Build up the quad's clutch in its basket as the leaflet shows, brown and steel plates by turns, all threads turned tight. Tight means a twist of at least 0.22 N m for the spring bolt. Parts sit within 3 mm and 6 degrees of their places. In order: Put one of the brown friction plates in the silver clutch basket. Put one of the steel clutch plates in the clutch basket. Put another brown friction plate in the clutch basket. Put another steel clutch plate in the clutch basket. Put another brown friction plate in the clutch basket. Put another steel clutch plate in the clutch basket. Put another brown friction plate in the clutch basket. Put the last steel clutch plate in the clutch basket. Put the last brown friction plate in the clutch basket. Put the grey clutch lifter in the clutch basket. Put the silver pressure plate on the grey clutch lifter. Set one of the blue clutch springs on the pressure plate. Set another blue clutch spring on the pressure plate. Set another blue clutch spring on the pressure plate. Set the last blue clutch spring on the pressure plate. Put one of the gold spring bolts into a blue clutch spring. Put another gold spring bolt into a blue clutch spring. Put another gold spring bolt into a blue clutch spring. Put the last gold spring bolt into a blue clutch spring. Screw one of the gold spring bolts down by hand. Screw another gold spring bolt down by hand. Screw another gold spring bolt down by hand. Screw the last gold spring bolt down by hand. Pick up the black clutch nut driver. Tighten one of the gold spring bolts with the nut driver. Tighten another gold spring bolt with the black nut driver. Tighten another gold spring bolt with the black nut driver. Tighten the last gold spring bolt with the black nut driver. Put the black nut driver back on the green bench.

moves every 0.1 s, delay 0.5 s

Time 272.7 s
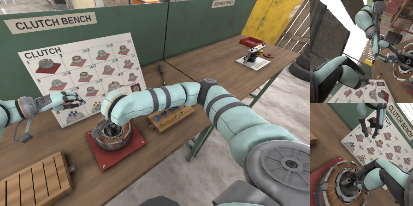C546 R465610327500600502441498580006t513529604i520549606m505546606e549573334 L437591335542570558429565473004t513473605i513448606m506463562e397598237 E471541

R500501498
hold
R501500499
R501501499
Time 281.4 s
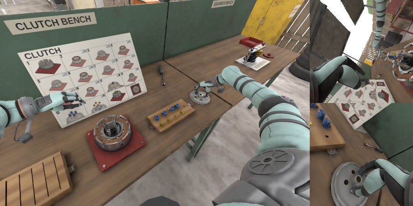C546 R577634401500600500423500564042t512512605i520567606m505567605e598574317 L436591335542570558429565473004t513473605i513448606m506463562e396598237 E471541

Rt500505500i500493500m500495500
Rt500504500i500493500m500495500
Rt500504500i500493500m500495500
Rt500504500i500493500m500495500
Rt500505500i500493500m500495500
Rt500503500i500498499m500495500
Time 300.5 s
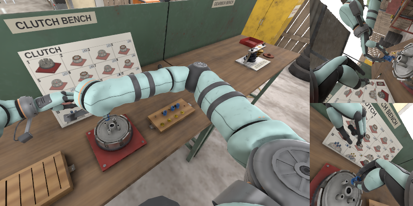C546 R460601329501600500472500596010t513528604i520551605m505550605e537560335 L437591335542570558429565473004t513473605i513448606m506463562e397598237 E471541

hold
hold
hold
hold
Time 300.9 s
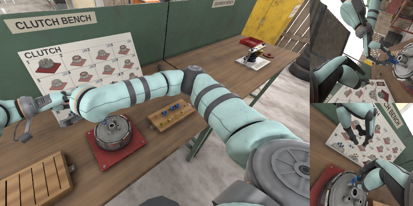C546 R458604328500600500472500596010t513528604i520551605m505550605e533562334 L437591335542570558429565473004t513473605i513448606m506463562e397598237 E471541

R502499500
hold
hold
R501498499
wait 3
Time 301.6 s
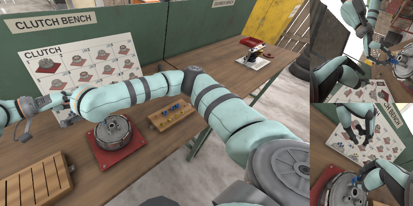C546 R458604328500600500471500596010t513528604i520551605m505550605e534562334 L437591335542570558429565473004t513473605i513448606m506463562e397598237 E471541

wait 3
R502499498
hold
hold
R501500499
R501502499
R501502499
R501502499
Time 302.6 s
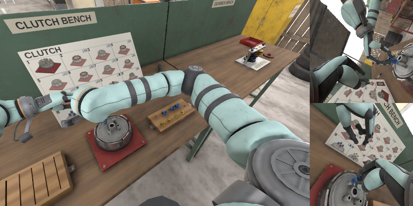C546 R458604328500600500471500596010t513528604i520551605m505550605e534562334 L437591335542570558429565473004t513473605i513448606m506463562e397598237 E471541

hold
hold
hold
R501505499
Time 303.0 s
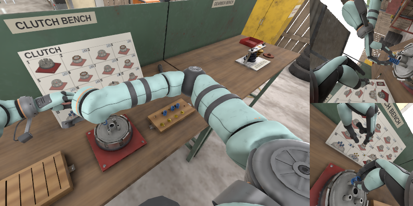C546 R458605327500600500471500596010t513528604i520551605m505550605e534563334 L437591335542570558429565473004t513473605i513448606m506463562e397598237 E471541

R501511499
R501511499
R501508499
R501504499
hold
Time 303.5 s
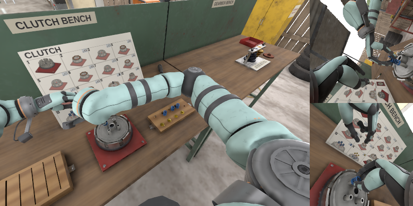C546 R458606327500600500471500596010t513528604i520551605m505550605e534563334 L437591335542570558429565473004t513473605i513448606m506463562e397598237 E471541

hold
hold
Rt500506499i500497499m500498499
Rt499500500i500499500m500499500
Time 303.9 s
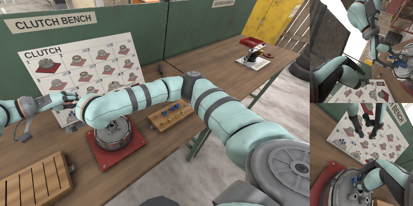C546 R458611327500600500472500596010t513528604i520551605m505550605e535567334 L437591335542570558429565473004t513473605i513448606m506463562e397598237 E471541

Rt500499500i500501500m500501500
Rt500499500i500502500m500502500
Rt500498500i500503500m500503500
Rt500498500i500503500m500503500
Rt500497500i500503500m500503500
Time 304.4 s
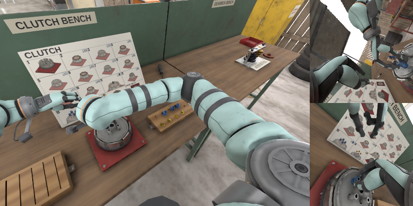C546 R458611327500600500471500596011t513527605i520552605m505551605e535567334 L437591335542570558429565473004t513473605i513448606m506463562e397598237 E471541

Rm500503500
hold
hold
R501494500
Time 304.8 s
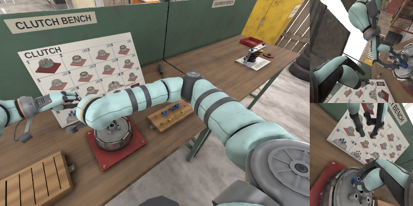C546 R458611327500600500471500596016t513525605i520554605m505553605e535567334 L437591335542570558429565473004t513473605i513448606m506463562e397598237 E471541

R503488501500498500500
R509485503500494500500t500496500i500503500m500503500
R518485507500490500500
R527488513500487500500
R536492518500484500500
R541495521500483500500
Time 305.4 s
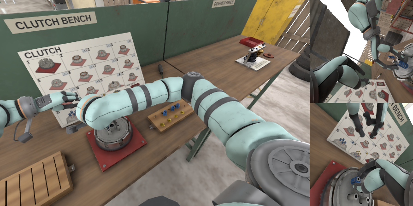C546 R458610328500600500471500596021t512523605i520556605m505556605e535567334 L437591335542570558429565473004t513473605i513448606m506463562e397598237 E471541

R544498522500483500500e563505491
R545500522500482499500
R545502523500483499500
R545505523500483500500
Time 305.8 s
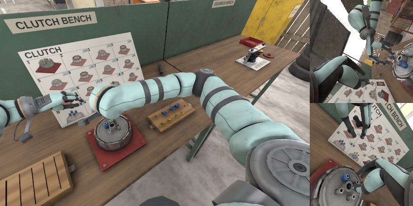C546 R466605331500600500458500591027t512519605i520559605m505559605e546565336 L437591335542570558429565473004t513473605i513448606m506463562e397598237 E471541

R544507522500483500500
R543510522501483500500
R541513521501483500500
R537516519500484500500
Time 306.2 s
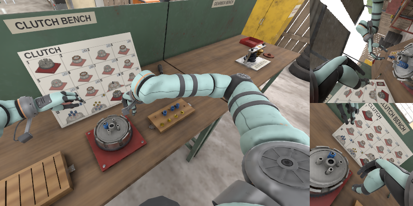C546 R484604341500600500436500576028t512519605i520559605m505559606e574566332 L437591335542570558429565473004t513473605i513448606m506463562e396598237 E471541

R531520516500485499500
R523522511501487499500
R515523507501490500500
R508519503500493500500
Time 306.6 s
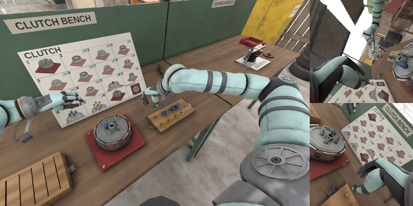C546 R504608352500600500418500557028t512519605i520559605m505559606e595561322 L437591335542570558429565473004t513473605i513448606m506463562e396598237 E471541

R503510500
R500502499
R500499499
R500499498
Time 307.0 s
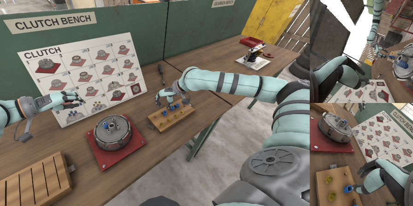C546 R518617359500600500407500538028t512519605i520559605m505559606e603560316 L437591335542570558429565473004t513473605i513448606m506463562e396598237 E471541

hold
hold
hold
hold
